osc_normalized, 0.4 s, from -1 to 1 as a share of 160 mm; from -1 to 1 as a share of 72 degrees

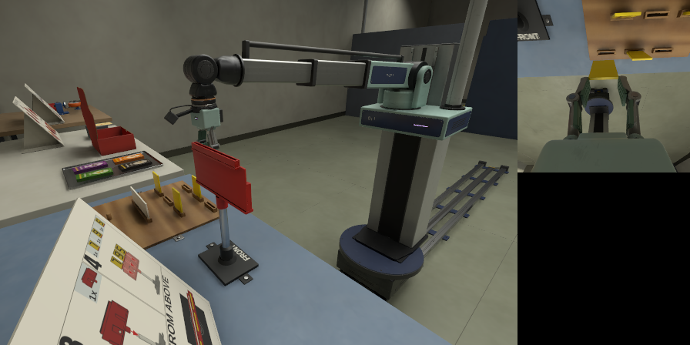R 949 -108 173, 0 0 -100, 0 -100 0, 47. Camera 1286 540 419, -57 -72 -39, -78 63 -3

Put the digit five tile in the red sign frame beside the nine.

[0.072, 0.273, 0.617, 0.000, 0.000, 0.000, 0.23]
